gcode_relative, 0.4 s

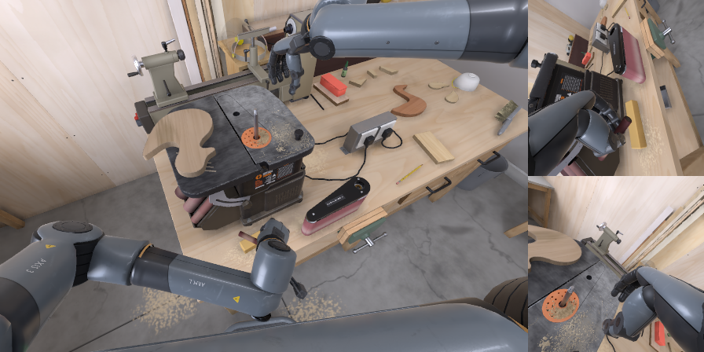R 646 -124 1232, 0 1 -100, 87 49 0, 43, tips 17 17 123, 26 76 125, 6 76 124, -15 76 121. L 346 -40 940, 15 38 -91, -81 57 10, 9, tips 17 -33 123, 25 -59 125, 6 -58 125, -14 -43 56. Base. Head -7 54. Camera 123 -9 1581, 58 -7 -81, -12 -99 0

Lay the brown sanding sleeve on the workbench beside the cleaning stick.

T1 G91 G1 X-0.3 Y-0.3 Z-0.6 A-0.2 B-0.3 C-0.1 S42.3
T2 G91 G1 X-4.9 Y56.5 Z-88.0 A-2.6 B-3.5 C-3.5 S0.0
